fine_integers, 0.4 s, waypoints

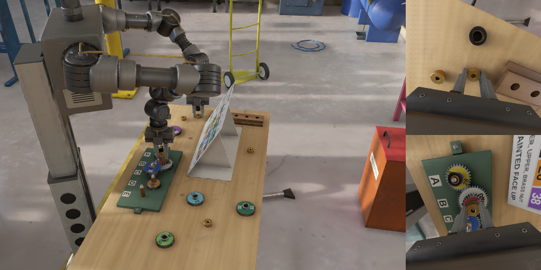R 286 -116 79, 0 0 -100, 95 -31 0, 26. L 516 248 14, 0 -1 -100, 95 -30 0, 28. Base. Camera 205 -1325 988, 17 81 -56, 97 -22 -2
28638,-11595,7908,-25413,-18450,-26,2635,51586,24816,1440,25293,18591,-95,2810,0,0,0

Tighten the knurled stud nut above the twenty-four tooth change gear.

28764,-11563,7801,-30824,-6057,-28,24,51623,24812,1427,25296,18595,-103,0,5,0,-2
